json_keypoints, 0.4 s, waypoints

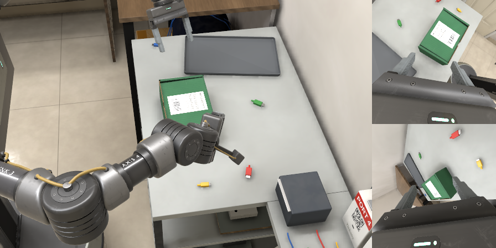R 682 -208 201, 35 62 -70, -34 -61 -71, 89. L 633 159 202, 21 -55 -81, -94 -35 0, 90. Base. Camera 484 -898 1120, 11 62 -78, 99 -16 1
{"right": {"points": [640.1, -282.0, 285.5, 701.0, -174.3, 239.8, 663.3, -241.4, 162.2]}, "left": {"points": [607.7, 225.5, 298.7, 581.4, 139.7, 201.8, 684.7, 178.4, 202.3]}, "base": [0.0, 0.0, 0.000]}

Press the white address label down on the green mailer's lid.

{"right": {"points": [640.3, -282.0, 285.4, 701.1, -174.3, 239.7, 663.5, -241.4, 162.1]}, "left": {"points": [612.6, 245.2, 306.5, 586.1, 159.7, 209.5, 689.4, 198.4, 209.8]}, "base": [0.2, 0.0, 0.000]}
